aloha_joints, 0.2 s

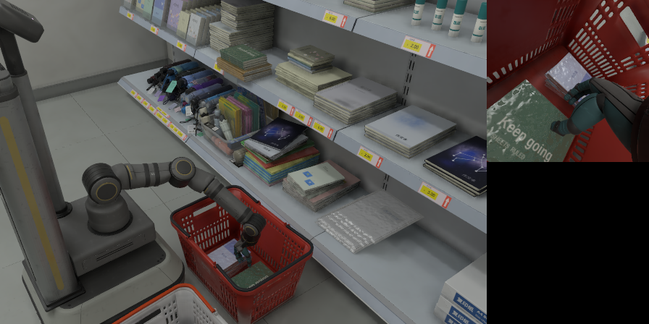R joints 7 94 -54 61 -97 -75 23, 449 -239 122, 0 -31 -95, 0 95 -31, 46, tips 13 10 104, 17 68 105, 4 69 105. Torso joints 8. Base. Camera -274 -1176 1378, 50 66 -56, 79 -61 0
[0.114, 1.636, -0.949, 1.057, -1.697, -1.304, 0.393, 0.57, 0.013, 0.010, 0.104, 0.017, 0.068, 0.105, 0.004, 0.069, 0.105, 0.008, 0.000, 0.000, 0.000]

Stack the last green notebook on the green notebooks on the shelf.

[0.130, 1.662, -0.941, 1.026, -1.691, -1.291, 0.399, 0.57, 0.013, 0.010, 0.104, 0.017, 0.069, 0.105, 0.004, 0.069, 0.105, 0.008, 0.000, 0.000, 0.000]
